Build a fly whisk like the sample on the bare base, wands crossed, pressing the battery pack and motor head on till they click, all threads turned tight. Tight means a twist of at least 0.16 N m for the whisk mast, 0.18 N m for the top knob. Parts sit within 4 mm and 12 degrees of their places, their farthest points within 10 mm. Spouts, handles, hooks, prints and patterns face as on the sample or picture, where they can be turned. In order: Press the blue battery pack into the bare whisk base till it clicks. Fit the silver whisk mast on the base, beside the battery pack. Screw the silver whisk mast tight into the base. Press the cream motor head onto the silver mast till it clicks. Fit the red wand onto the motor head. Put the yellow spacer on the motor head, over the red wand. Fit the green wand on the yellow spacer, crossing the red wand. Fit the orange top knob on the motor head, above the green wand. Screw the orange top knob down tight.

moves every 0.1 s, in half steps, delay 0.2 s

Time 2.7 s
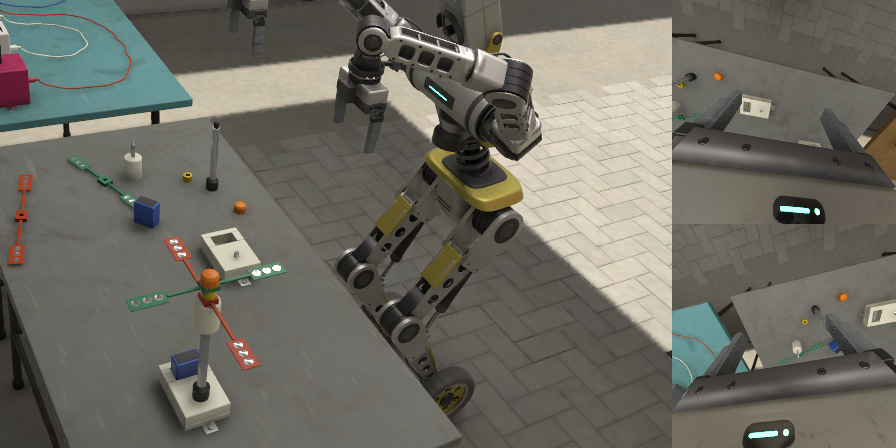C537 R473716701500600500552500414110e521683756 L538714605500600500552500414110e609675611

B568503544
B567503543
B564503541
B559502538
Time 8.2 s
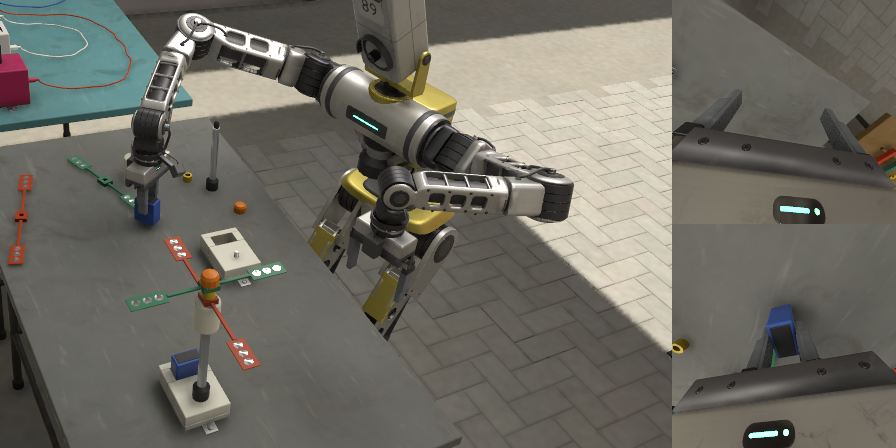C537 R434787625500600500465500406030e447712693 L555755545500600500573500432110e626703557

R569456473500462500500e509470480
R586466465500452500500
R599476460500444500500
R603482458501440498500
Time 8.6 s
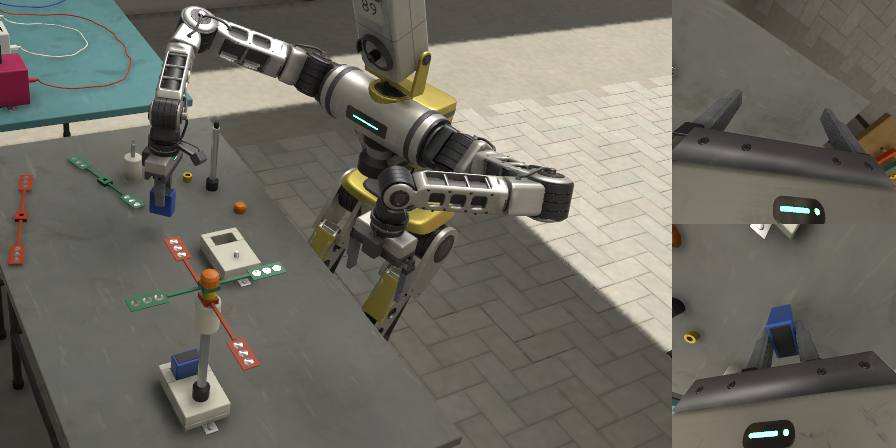C537 R446777621500600500486500401030e448707692 L555755545500600500573500432110e626703557

R603486458501442498500
R598488462500446500500e519484445
R582498467500454500500e519488450
R562510475500464500500
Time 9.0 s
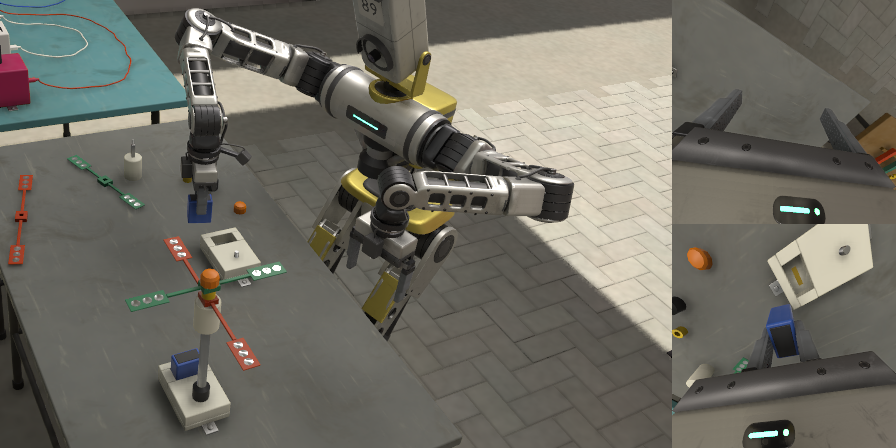C537 R467774612500600500528500404030e451704682 L555755545500600500573500432110e626703557

R538522485498478499500
R520524492498490499500
R507522497
R501516498
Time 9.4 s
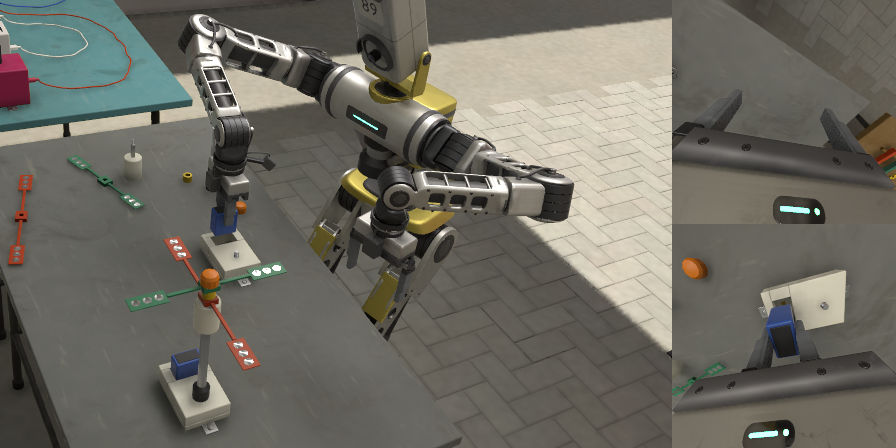C537 R479776608500600500550500413030e454703673 L555755545500600500573500432110e626703557

R500510500
hold
hold
hold
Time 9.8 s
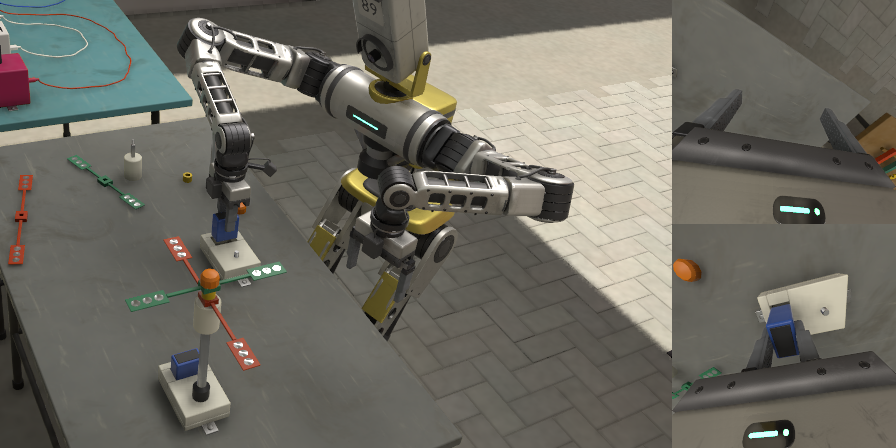C537 R479779607500600500550500413030e454705672 L555755545500600500573500432110e626703557

hold
R499502502500498500500
R499504502
R499508502
R499512502
R499516502
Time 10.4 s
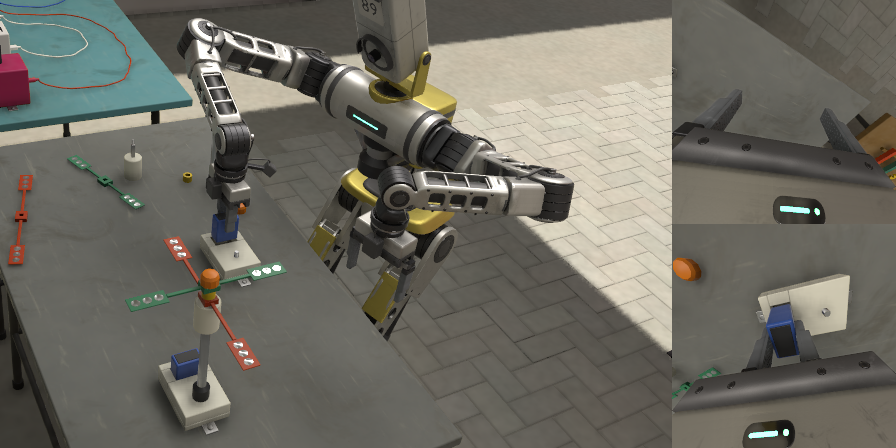C537 R479780608500600500551500414030e453705672 L555755545500600500573500432110e626703557

R500520500
R500520500
R499516502
hold
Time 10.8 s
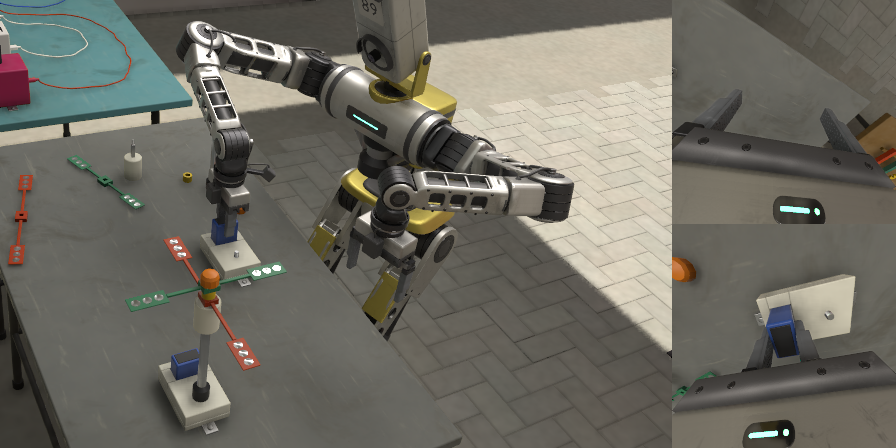C537 R479783608500600500551500414030e453707672 L555755545500600500573500432110e626703557

hold
hold
R499518502
R499526502
R500534500
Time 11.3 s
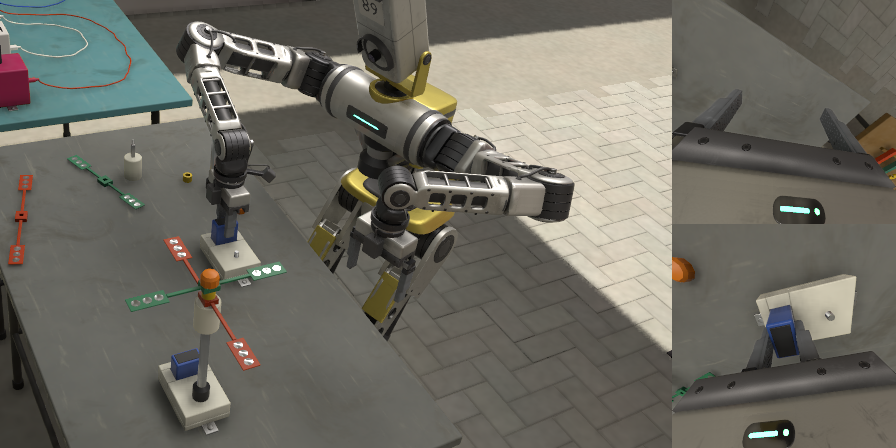C537 R479784608500600499551499414030e453707671 L555755545500600500573500432110e626703557

R500536500
R499542502
R499546502
hold
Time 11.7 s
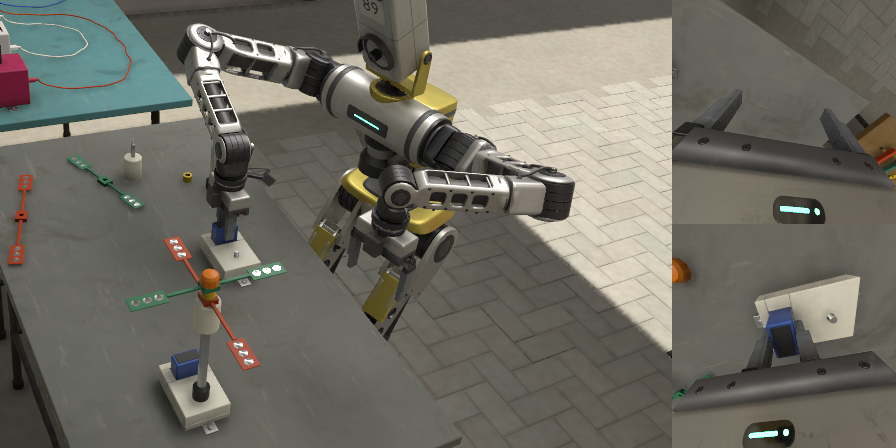C537 R479786608499600499551500414030e453708671 L555755546500600500573500432110e626703557

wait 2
R499526502
R499520502
R500510503
R500500503e503492500
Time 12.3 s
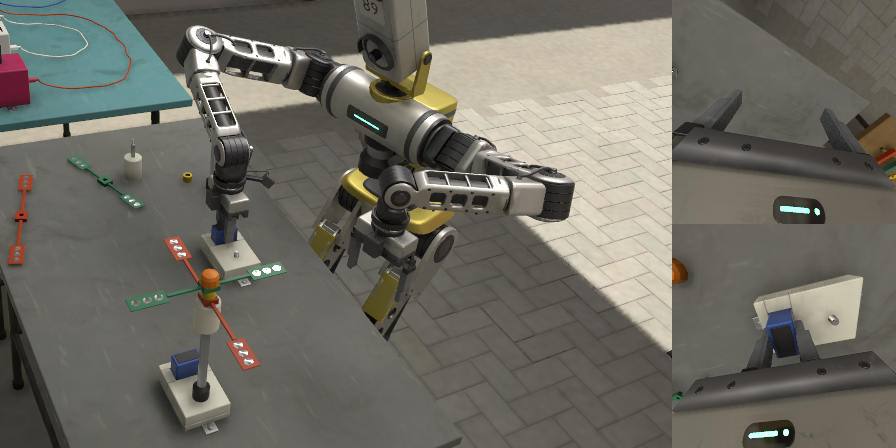C537 R479787608500600499550500414030e453709670 L555755546500600500573500432110e626703557

R499498502
R500496500
hold
hold
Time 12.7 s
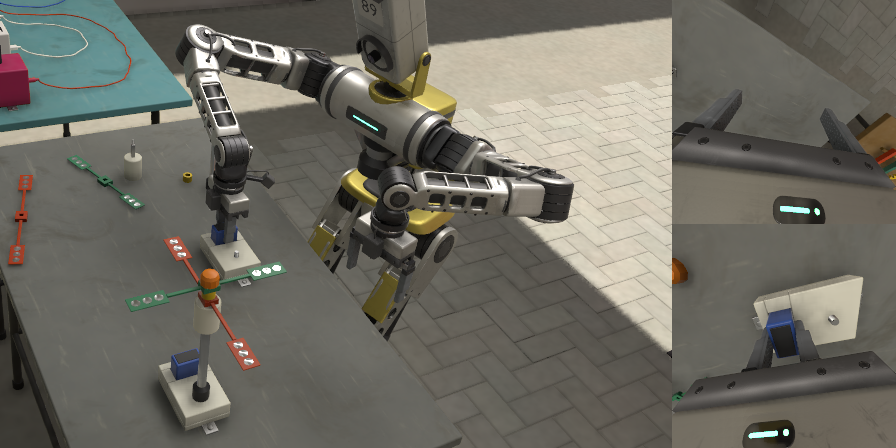C537 R479787608500600499550500414030e453708671 L555756545500600500573500432110e626703557

R499496502501500498519
hold
hold
hold
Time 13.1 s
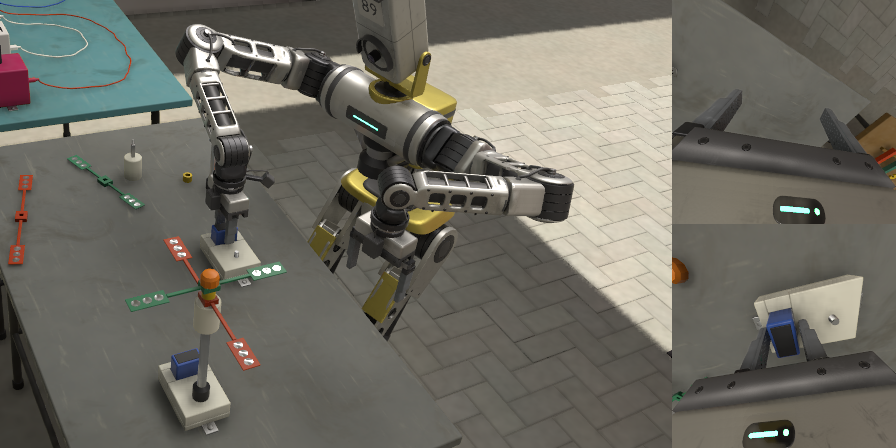C537 R479787608500600500550500414049e453708671 L555755545500600500573500432110e626703557

hold
R502500501
hold
hold
hold
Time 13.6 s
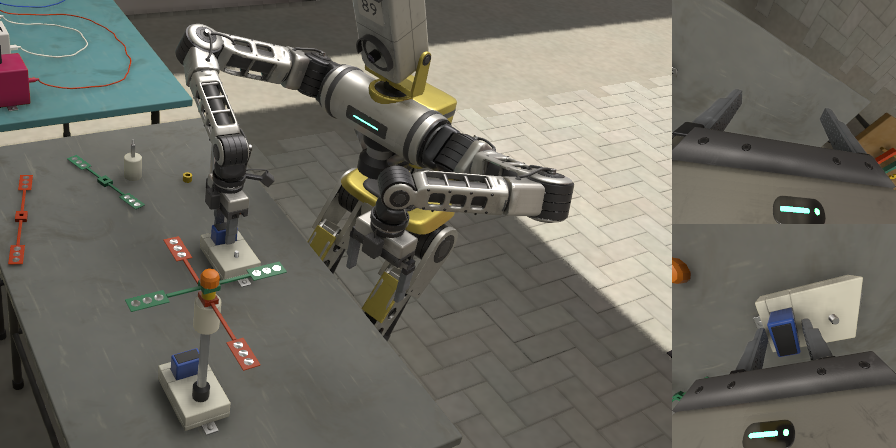C537 R479786608500600500550500414049e453708671 L555755545500600500573500432110e626703557

R500498500
R500492500
R500480500
R500466500
R497450508500498500500
R496440519502494501500
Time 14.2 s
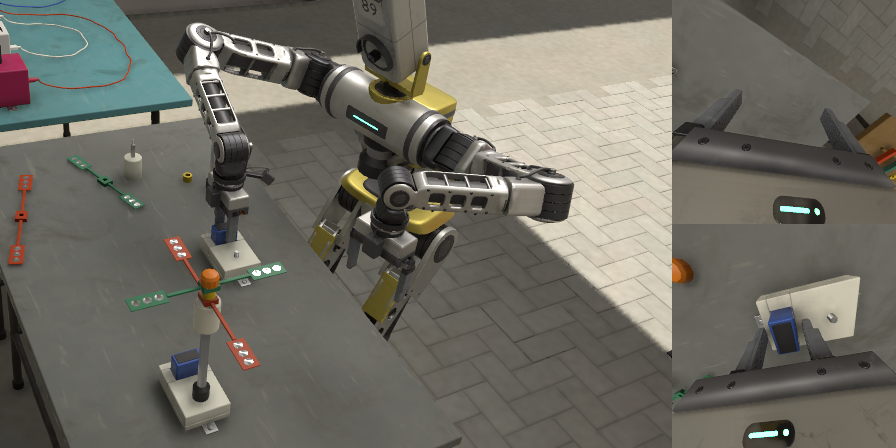C537 R479783608500600500551500414049e453706672 L555755545500600500573500432110e626703557

R492436539500488500500
R487438560500482500500
R481440582500476500500e490478591
R478444597500472500492e491486606
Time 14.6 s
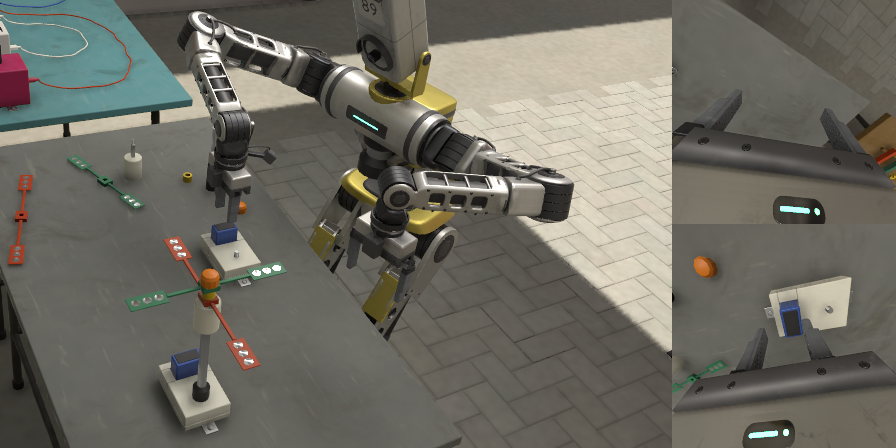C537 R478772612500600500554500416049e452702678 L555755545500600500573500432110e626703557

R476446606500470500500e494500616
R475446607502468501500e501510616
R475446607503468500500
R475448607503468500500
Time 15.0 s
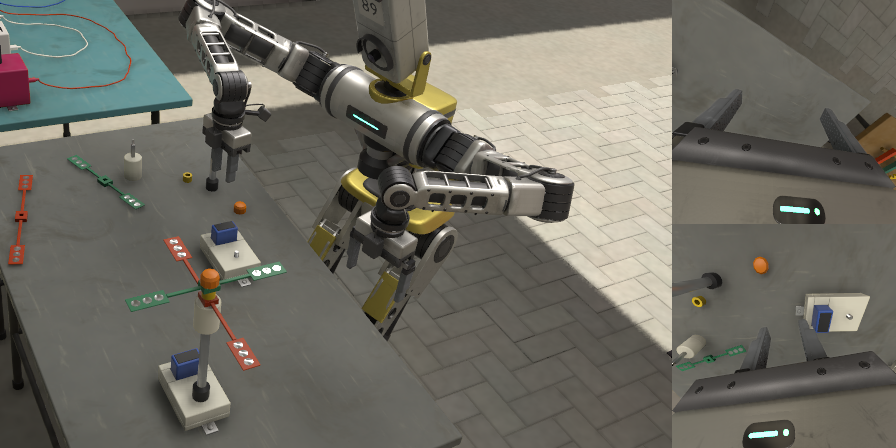C537 R474760631500600499570499428041e450700700 L555755545500600500573500432110e626703557

R477454604503470500500
R478462597503472500500
R482476578503478500500
R487490557502484501500
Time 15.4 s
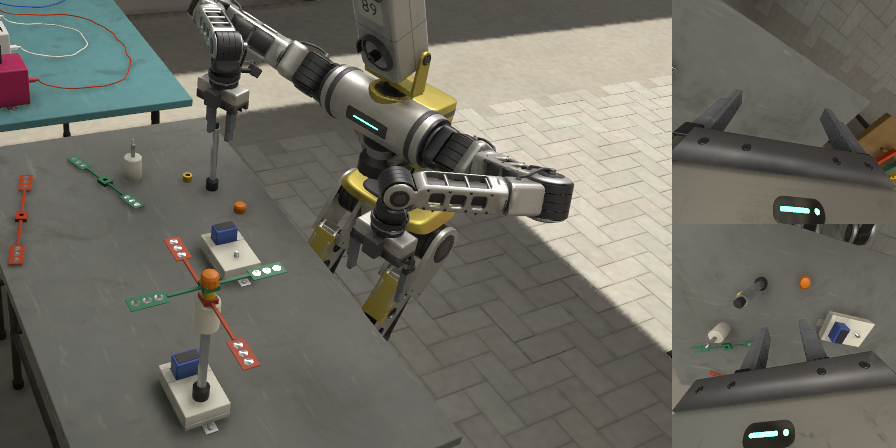C537 R469749654500600499584500446041e453706723 L555755545500600500573500432110e626703557

R493504534502490501500
R496510517
R498508506501498498500
R499504502
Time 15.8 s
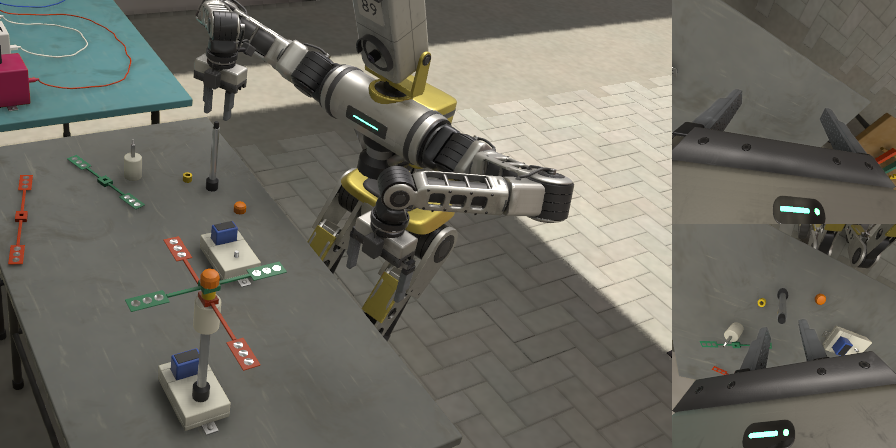C537 R466746667500600500591500458041e456714735 L555755545500600500573500432110e626703557

hold
hold
hold
R500512500
R500524500
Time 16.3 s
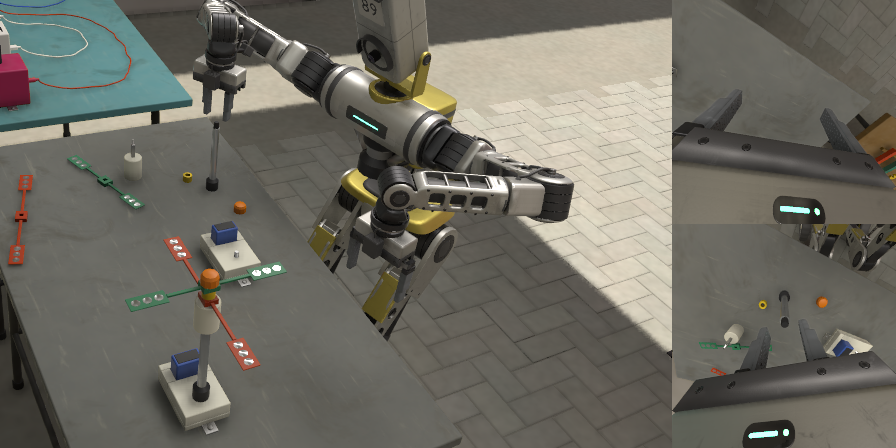C537 R466747668500600500591500458041e456714735 L555755545500600500573500432110e626703557

R502544501
R503560500
R502562501
R500552500
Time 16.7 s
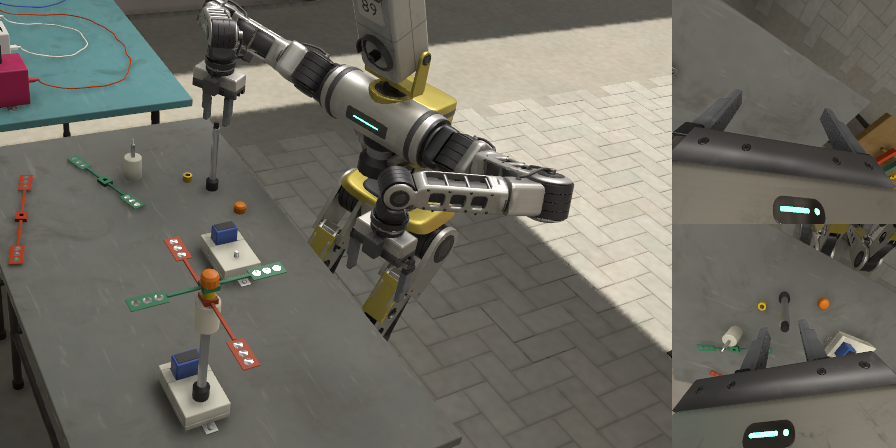C537 R466752668500600500591500458041e456716736 L555755545500600500573500432110e626703557

R500536500
R500520500499500502460
hold
hold
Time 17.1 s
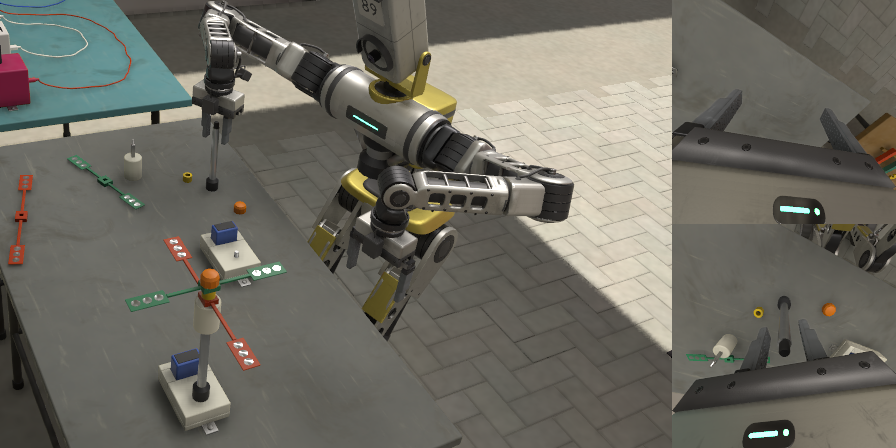C537 R466764668500600500591500458041e457720738 L555755545500600500573500432110e626703557

hold
hold
R500496500
R501490498
R501476496
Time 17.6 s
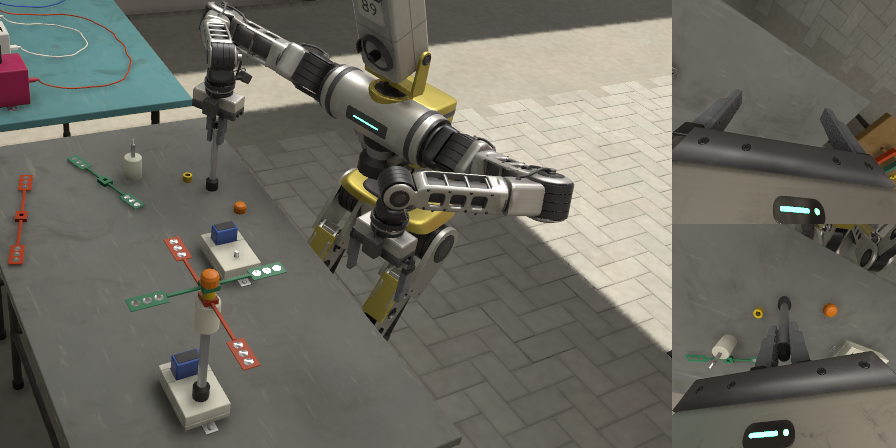C537 R466764668500600500591500458015e457721738 L555755545500600500573500432110e626703557

R503460490500498500500e496470485
R508450471500496500500e489454467
R515444452500492500500
R522450427501488498500
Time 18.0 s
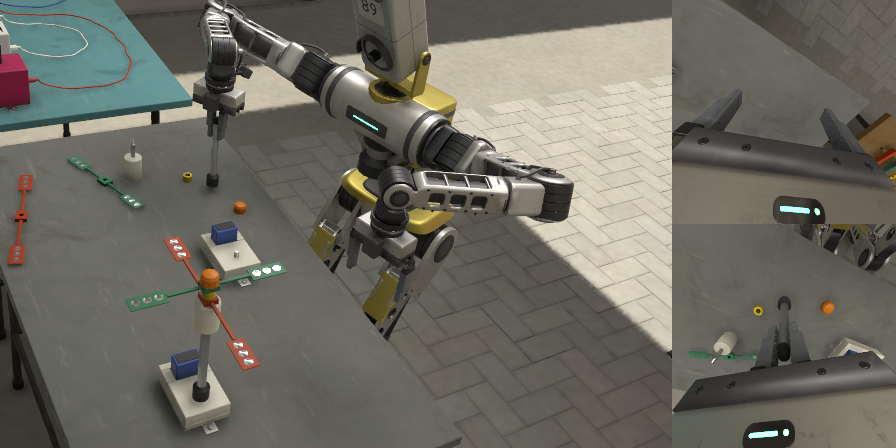C537 R466760667500600500591500459015e456718737 L555755545500600500573500432110e626703557

R526456408500484500500
R531464394500482500500
R533468388500480500500e498438386
R532470386498480499500e508446385
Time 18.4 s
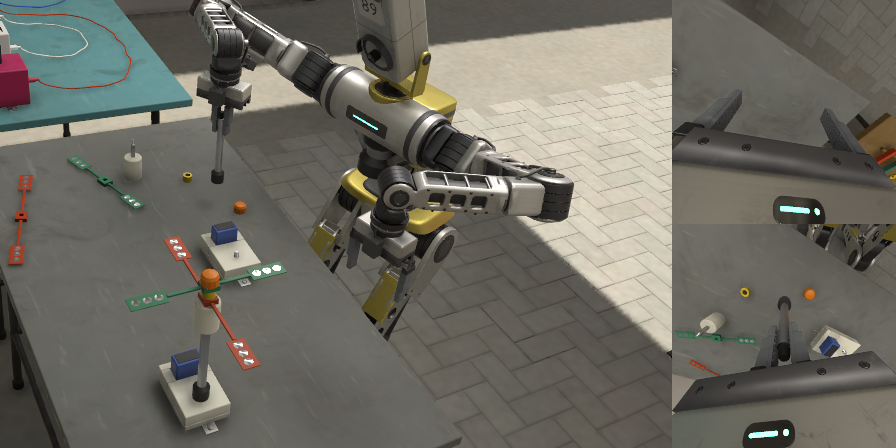C537 R470749652500600500594500466015e452704721 L555755545500600500573500432110e626703557

R532472386497480500500e515458386
R532478386497480500500e521472385
R532488386500482500500e527482386
R531498387500482500500e532492390
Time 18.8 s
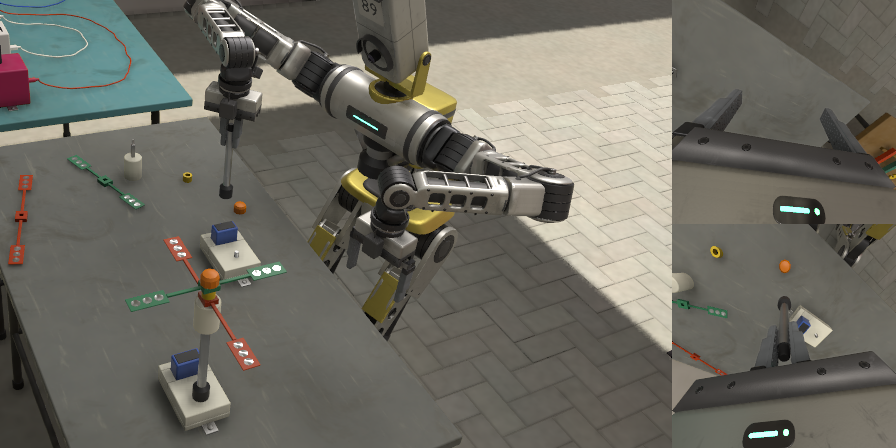C537 R477742628500600500598500480015e453693696 L555755545500600500573500432110e626703557

R530508392497482500500e536500398
R526518408497484500500
R518526430499488502500
R510530455500492500500
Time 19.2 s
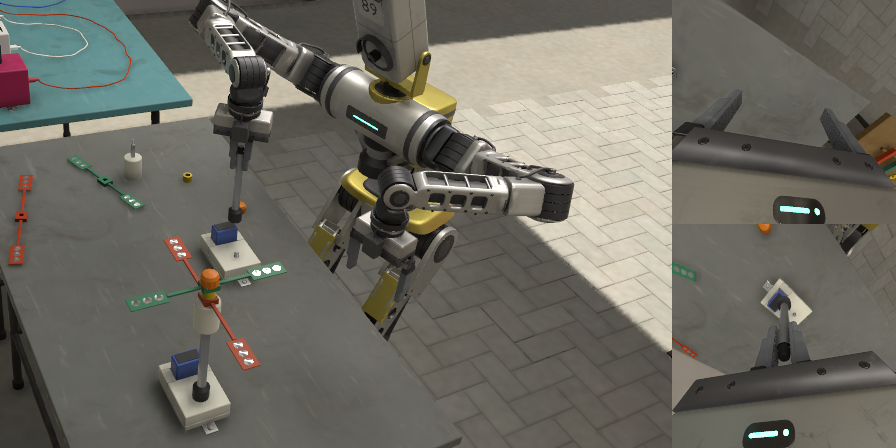C537 R485741605500600501600500494015e460691672 L555755545500600500573500432110e626703557

R505532476
R500526490
R500518497
R500508500
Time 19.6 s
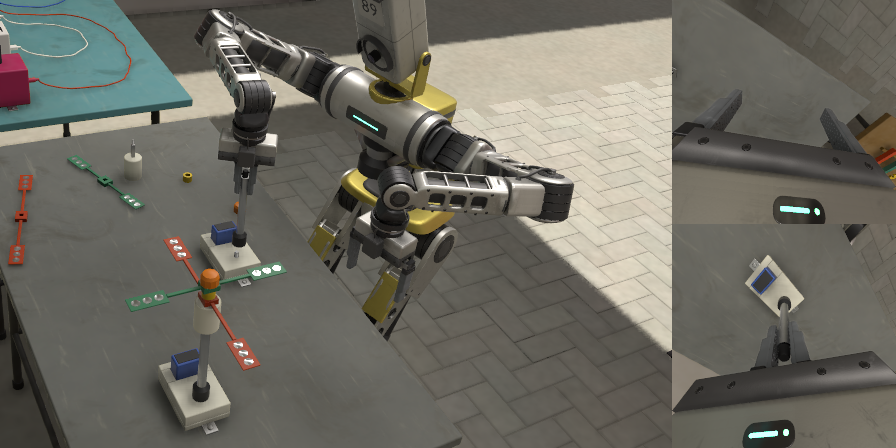C537 R488747594500600501600500500015e464694661 L555755545500600500573500432110e626703557

hold
hold
R499500502
hold
R500500500
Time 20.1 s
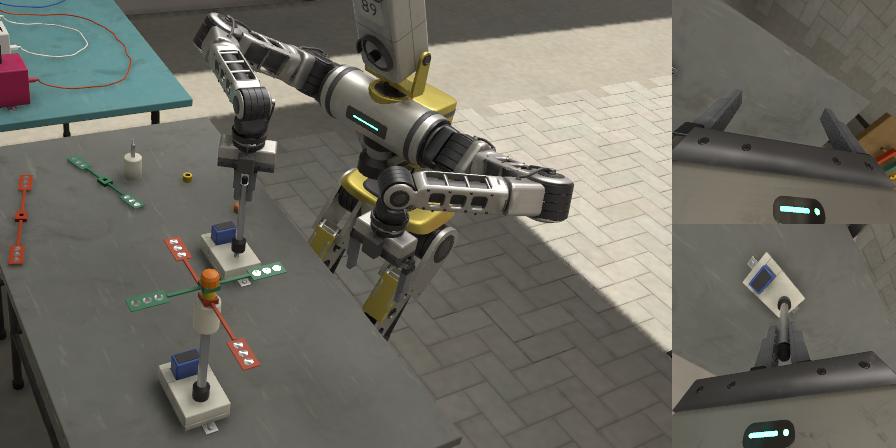C537 R488750593500600500600500500015e464695661 L555755545500600500573500432110e626703557

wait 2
R500502500
R498504499
R497508500
R497510500
